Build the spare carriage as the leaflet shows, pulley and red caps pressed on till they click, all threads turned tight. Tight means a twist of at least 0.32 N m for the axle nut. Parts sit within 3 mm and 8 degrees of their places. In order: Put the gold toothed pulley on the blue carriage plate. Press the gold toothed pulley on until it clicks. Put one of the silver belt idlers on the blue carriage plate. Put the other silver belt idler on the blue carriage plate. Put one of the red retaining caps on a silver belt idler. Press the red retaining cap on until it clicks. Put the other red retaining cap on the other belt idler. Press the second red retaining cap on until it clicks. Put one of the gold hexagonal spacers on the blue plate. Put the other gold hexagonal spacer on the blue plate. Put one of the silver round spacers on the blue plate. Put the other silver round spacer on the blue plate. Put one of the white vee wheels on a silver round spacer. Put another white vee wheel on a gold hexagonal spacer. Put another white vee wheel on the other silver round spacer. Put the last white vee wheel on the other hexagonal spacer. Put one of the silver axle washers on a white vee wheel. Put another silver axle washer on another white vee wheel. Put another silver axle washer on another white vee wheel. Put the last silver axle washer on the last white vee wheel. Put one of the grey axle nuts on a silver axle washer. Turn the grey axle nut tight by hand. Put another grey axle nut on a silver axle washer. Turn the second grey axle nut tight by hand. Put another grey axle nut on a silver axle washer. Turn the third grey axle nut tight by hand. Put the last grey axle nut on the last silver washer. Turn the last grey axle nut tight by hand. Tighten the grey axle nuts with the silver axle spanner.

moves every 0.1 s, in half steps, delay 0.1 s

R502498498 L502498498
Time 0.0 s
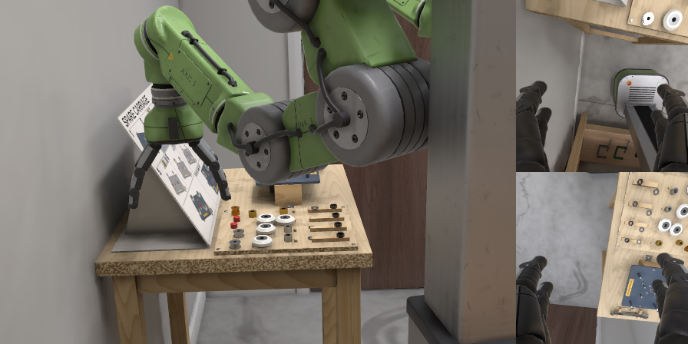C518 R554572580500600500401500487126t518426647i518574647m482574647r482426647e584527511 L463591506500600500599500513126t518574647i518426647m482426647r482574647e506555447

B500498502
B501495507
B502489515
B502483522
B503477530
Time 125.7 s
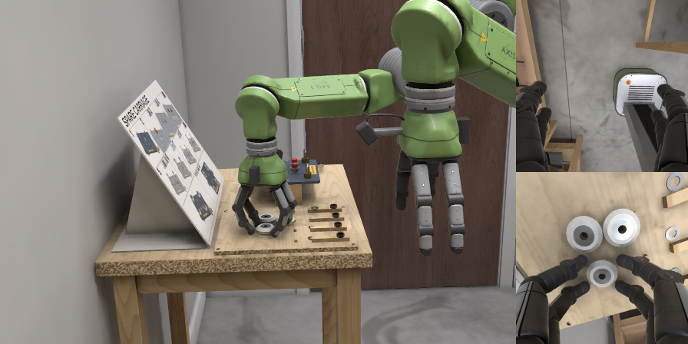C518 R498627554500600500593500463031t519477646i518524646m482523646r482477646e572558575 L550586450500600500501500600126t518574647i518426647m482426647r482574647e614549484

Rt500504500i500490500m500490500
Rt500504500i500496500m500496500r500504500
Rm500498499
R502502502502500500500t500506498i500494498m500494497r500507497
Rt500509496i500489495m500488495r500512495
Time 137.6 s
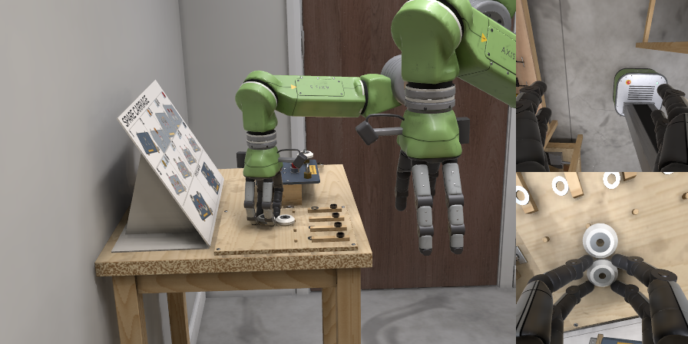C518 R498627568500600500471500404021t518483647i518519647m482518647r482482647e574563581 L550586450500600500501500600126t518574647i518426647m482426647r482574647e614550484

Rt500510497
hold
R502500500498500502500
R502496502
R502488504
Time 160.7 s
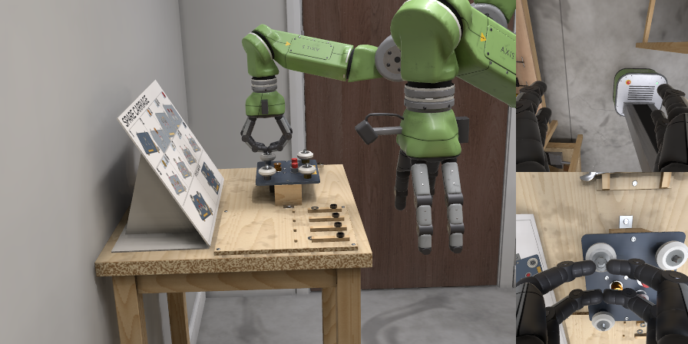C518 R501610628500600500600500497010t518486631i518513630m482508628r482493628e574554606 L550586450500600500501500600126t518574647i518426647m482426647r482574647e614550484

hold
hold
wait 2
R502498498
hold
hold
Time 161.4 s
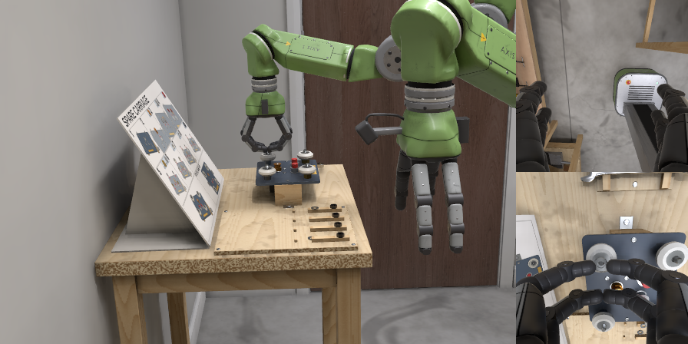C518 R501610628500600500600500497010t518486631i518513630m482508628r482493628e574554606 L550586450500600500501500600126t518574647i518426647m482426647r482574647e614550484

hold
R502500498
hold
R504504498
R504508500
R504510500
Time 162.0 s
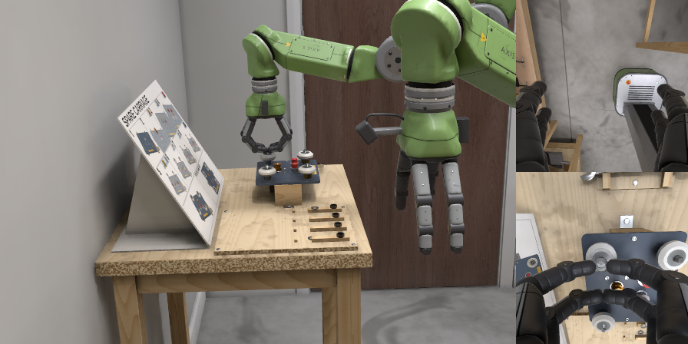C518 R501610628500600500600500497010t518486631i518513630m482508628r482493628e575554606 L550586450500600500501500600126t518574647i518426647m482426647r482574647e614550484

R502508500
R502510500
R502508498
hold
hold
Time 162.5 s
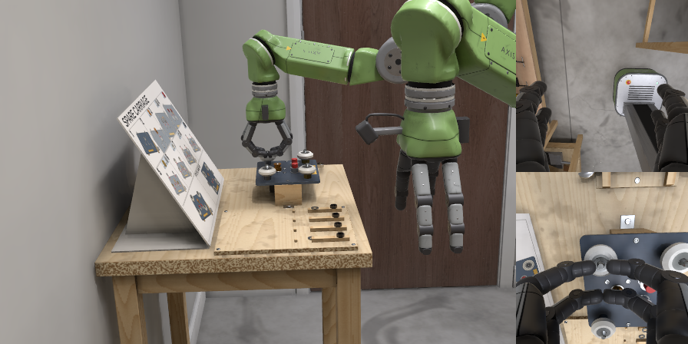C518 R501613628500600500600500497010t518487630i518513630m482508628r482493628e575555606 L550586450500600500501500600126t518574647i518426647m482426647r482574647e614550484

hold
R502500500500502500500t500502499i500496498
Rt500501500i500499500
Rt500499500i500501500m500501500r500499500
Rt500498500i500502500m500502500r500498500
Rt500497500i500503500m500503500r500497500
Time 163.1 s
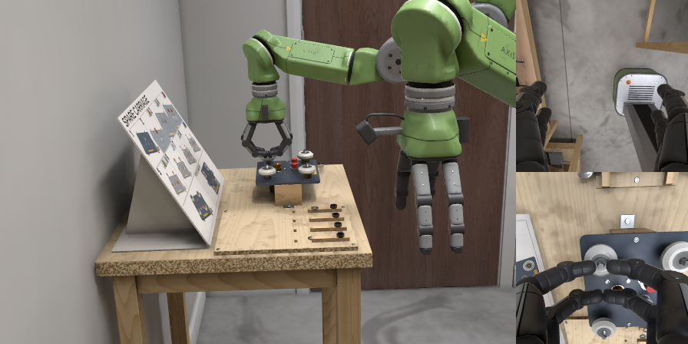C518 R501613628500600500600500496010t518486630i518513631m482508628r482493628e575555606 L550586450500600500501500600126t518574647i518426647m482426647r482574647e614550484

R502500500500502500500t500496500i500504500m500503500r500497500
R503494494500510500500t500494501i500506500m500507501r500492501
R505486485500522500500t500494502i500507501m500507502r500492502
R509476469500548500500t500498501i500503501m500506502r500493502
R513470452500572500500t500501500
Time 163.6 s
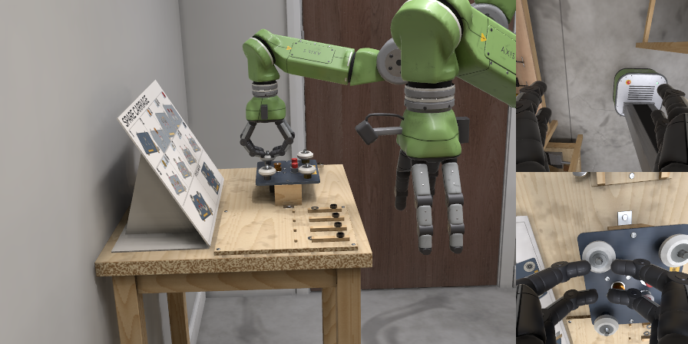C518 R501612626500600500599500488023t518480631i518518630m482514629r482486629e575555605 L550586450500600500501500600126t518574647i518426647m482426647r482574647e614550484

R514468444500586500500i500499500m500502501r500498501
R516468442500594500500
R518474442500598500500
R520482444498598500500r500499500
R523490445498598498500m500501500
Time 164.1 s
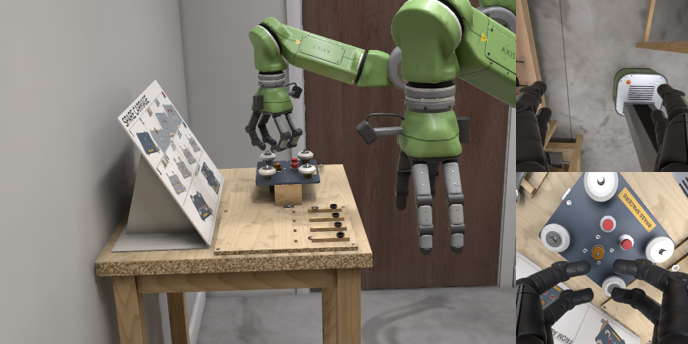C518 R504605614499600501569501428022t518481631i518519631m482518630r482482630e579559599 L550586450500600500501500600126t518574647i518426647m482426647r482574647e614550484

R525496447498598498500
R529502447500598498500
R533506448500598500500
R535516448500598500500
R537530446498598500500
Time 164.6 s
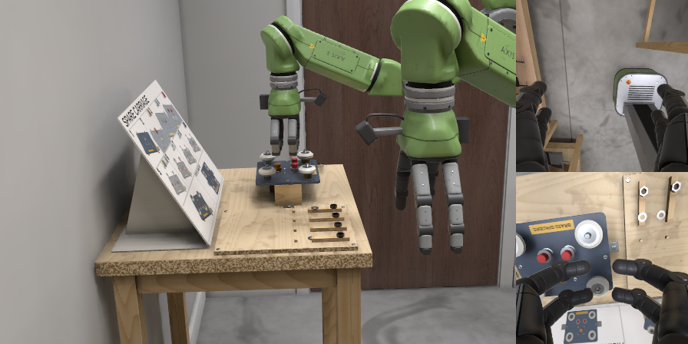C518 R511604600500600501487501401022t518481631i518519631m482519630r482481630e585565593 L550586450500600500501500600126t518574647i518426647m482426647r482574647e614550484

R537542446498596500500
R537550448498590498500
R532554459498574498500
R523554469500552500500
R512552485500528500500
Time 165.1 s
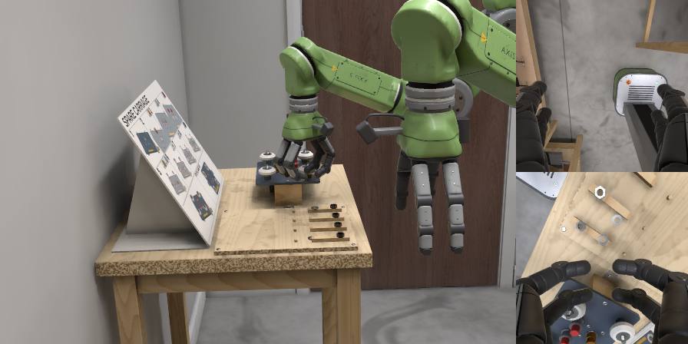C518 R521615585500600500414500449022t518481631i518519631m482519630r482481630e595575588 L550586450500600500501500600126t518574647i518426647m482426647r482574647e614550484

R505546493
R502534500
R502522502
hold
R502502502500502502500
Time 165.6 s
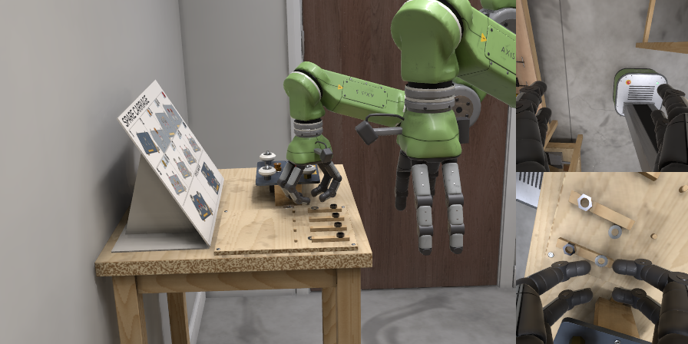C518 R522626583501600500408501460022t518481631i518519631m482519630r482481630e598578588 L550586450500600500501500600126t518574647i518426647m482426647r482574647e614550484

hold
hold
hold
R502500502
R500506502500498500500
R500510502
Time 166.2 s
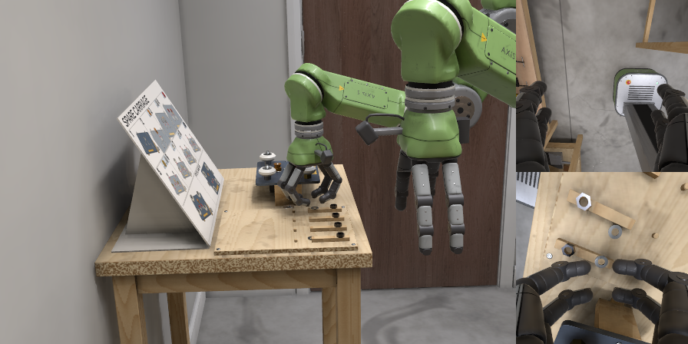C518 R522627583500600500408500461022t518481631i518519631m482519630r482481630e598578588 L550586450500600500501500600126t518574647i518426647m482426647r482574647e614550484

R502510502
R502510502
hold
R502502500
R502502500
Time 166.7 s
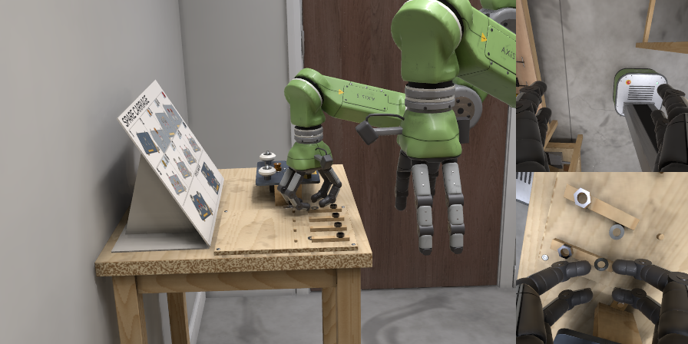C518 R522629584500600500408500460022t518481631i518519630m482519630r482481630e598579588 L550586450500600500501500600126t518574647i518426647m482426647r482574647e614550484

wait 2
Rt500505500i500495500m500495500r500505500
hold
Rm500495500r500505500
Rt500503500i500495500m500495500r500505500
Rm500496500r500504500
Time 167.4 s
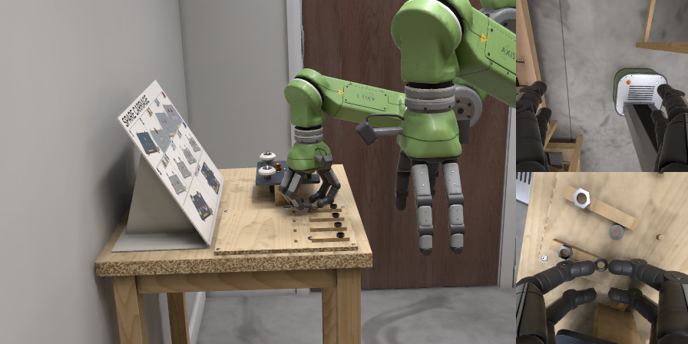C518 R522629583500600500408500460012t518486630i518514630m482514630r482486630e598579588 L550586450500600500501500600126t518574647i518426647m482426647r482574647e614550484

Rt500502500
Rt500499500i500499500
Rt500501499i500496498m500497498r500503498
Ri500495497m500496497r500504497
Rt500503499i500494498m500495498r500505498
R502494502m500497499r500503499
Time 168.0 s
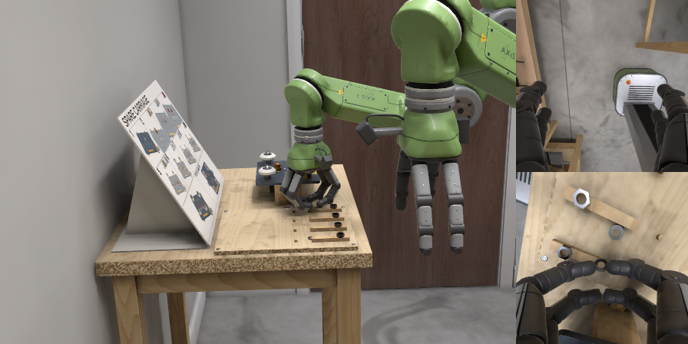C518 R522629583500600500408500460010t518487630i518512630m482508628r482492628e598579588 L550586450500600500501500600126t518574647i518426647m482426647r482574647e614550484

R502478502
R503456506t500504498
R501434514
R501422532498498500500
R500420558
